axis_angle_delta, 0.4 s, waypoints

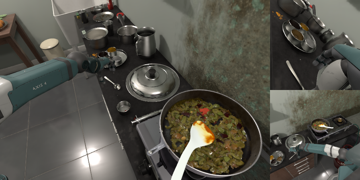R 92 742 70, 5 14 -99, 1 99 14, 70, tips 15 4 124, 21 89 126, 4 89 125. Camera 482 286 589, -32 58 -74, 92 38 -10

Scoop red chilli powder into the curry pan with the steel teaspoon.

position: -0.1 -2.4 4.3; rotation: 0.99 0.07 -0.12 15.6; gripper: 7.0; thumb: 0.0 0.0 0.0; index: 0.0 0.0 0.0; middle: 0.0 0.0 0.0
